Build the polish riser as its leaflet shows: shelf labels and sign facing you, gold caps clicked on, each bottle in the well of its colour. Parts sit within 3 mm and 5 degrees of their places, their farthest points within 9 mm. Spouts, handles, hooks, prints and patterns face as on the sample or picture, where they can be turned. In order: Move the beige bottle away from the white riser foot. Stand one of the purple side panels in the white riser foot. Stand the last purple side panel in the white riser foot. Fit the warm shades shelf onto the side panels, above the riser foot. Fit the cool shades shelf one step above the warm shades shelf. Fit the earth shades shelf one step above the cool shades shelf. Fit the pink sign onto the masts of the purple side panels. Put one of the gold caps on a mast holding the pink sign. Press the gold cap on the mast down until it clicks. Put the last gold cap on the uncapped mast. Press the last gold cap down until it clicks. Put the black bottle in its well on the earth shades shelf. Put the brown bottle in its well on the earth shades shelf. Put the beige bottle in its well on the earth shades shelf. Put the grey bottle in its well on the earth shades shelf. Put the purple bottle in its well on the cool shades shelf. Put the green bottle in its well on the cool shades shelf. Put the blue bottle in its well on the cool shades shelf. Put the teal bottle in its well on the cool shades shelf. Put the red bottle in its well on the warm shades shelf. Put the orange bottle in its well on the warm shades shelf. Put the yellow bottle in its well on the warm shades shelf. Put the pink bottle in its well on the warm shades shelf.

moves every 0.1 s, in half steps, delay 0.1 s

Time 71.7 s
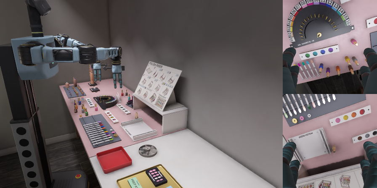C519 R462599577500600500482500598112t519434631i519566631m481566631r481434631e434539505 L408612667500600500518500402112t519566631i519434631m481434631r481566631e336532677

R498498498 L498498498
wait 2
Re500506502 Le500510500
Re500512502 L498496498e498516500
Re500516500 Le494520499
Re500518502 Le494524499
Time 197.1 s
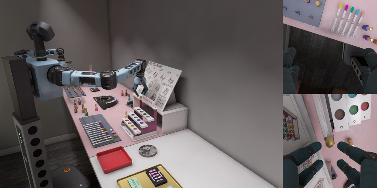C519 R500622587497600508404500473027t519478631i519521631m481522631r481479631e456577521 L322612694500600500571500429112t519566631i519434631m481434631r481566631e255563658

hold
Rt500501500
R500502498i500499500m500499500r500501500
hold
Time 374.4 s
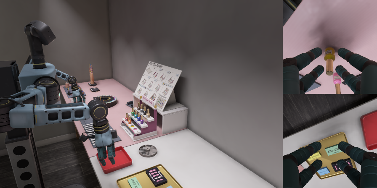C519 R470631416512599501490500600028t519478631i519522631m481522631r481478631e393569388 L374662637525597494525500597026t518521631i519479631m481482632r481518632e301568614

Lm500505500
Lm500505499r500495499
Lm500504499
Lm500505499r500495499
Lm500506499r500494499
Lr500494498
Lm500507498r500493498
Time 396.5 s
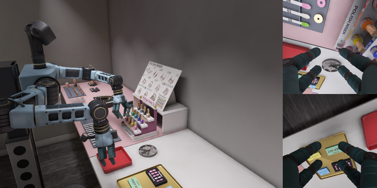C519 R471632416512599501490500600028t519478631i519522631m481522631r481478631e392569388 L472637529516595472577505564037t518527631i519474631m481474631r481526632e407586597

L433520536492616497500t500527500i500468499m500468499r500531499
L436536549492614497500t500518499
L441550557492610499500i500490499
L448558562492606501500
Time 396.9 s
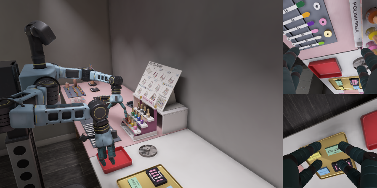C519 R470631416512599501490500600028t519478631i519522631m481522631r481478631e392569388 L462640534498593464600505506110t518563632i519437632m481437632r481562632e403589602

L457552555492608501500m500499500
L469540543492612503500
L477522527492616503500
L482508514493616505500
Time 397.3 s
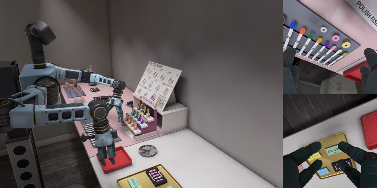C519 R470631416512599501490500600028t519478631i519522631m481522631r481478631e392569388 L454648544476592468586504448112t518566631i519434631m481434631r481566631e402592601

L487496505495616505500
L490488497495616505500
L493482489497618506500
L496478485497618508500e538454416
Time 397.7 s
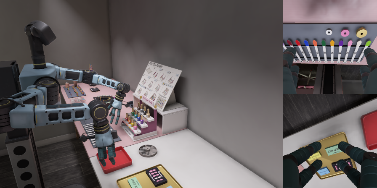C519 R471632416512599501490500600028t519478631i519522631m481522631r481478631e392569388 L452649545458590486536503407112t518566631i519434631m481434631r481566631e409591591

L496474481499618508500e536444416
L496470479501616508500e527442425
L499466476503616506500
L497464473503616506500
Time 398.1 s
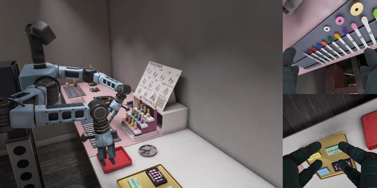C519 R471631416512599501490500600028t519478631i519522631m481522631r481478631e392568388 L451645543455588515472502404112t518566631i519434631m481434631r481566631e414583578

L499462474503616506500
L497462471505616507500
L497462473507614505500
L497462473507614505500
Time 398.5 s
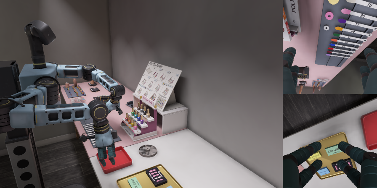C519 R470632416512599501490500600028t519478631i519522631m481522631r481478631e392568388 L452639539471586543419502441112t518566631i519434631m481434631r481566631e416576571

L497464475508612503500
L497464475508610503500
L497466477508608501500
L497468477508606499500
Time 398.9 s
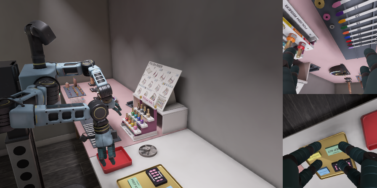C519 R470632416512599501490500600028t519478631i519522631m481522631r481478631e393568388 L453634535502583555400502501112t518566631i519434631m481434631r481566631e416568570

L496470479508604499500
L496472481506602499500
L498476484506596497500
L500480486504586497500
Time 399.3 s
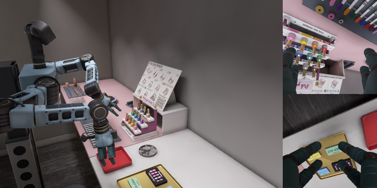C519 R470631416512599501490500600028t519478631i519522631m481522631r481478631e393568388 L453629532534581548418501557112t518566631i519434631m481434631r481566631e414560575

L499488490504568497500
L501494494502548498500
hold
L500500500500512500500
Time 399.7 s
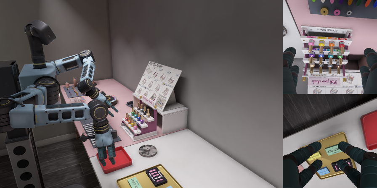C519 R470631416512599501490500600028t519478631i519522631m481522631r481478631e393568388 L454626529553579531449500586112t518566631i519434631m481434631r481566631e411555582

hold
hold
hold
hold
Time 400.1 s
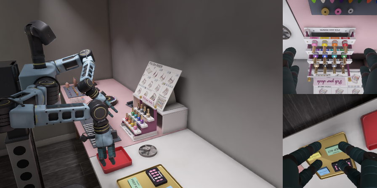C519 R470631416512599501490500600028t519478631i519522631m481522631r481478631e393568388 L454626529554579529454500589112t518566631i519434631m481434631r481566631e411555583

hold
hold
hold
hold
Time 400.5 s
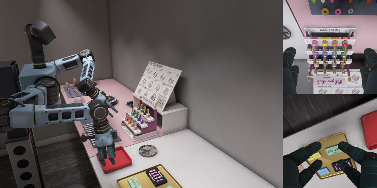C519 R470631416512599501490500600028t519478631i519522631m481522631r481478631e393568388 L454626529554579529454500589112t518566631i519434631m481434631r481566631e411555583

hold
hold
hold
hold
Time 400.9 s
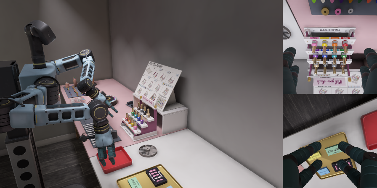C519 R470631416512599501490500600028t519478631i519522631m481522631r481478631e393568388 L454626529554579529454500589112t518566631i519434631m481434631r481566631e411555583

done
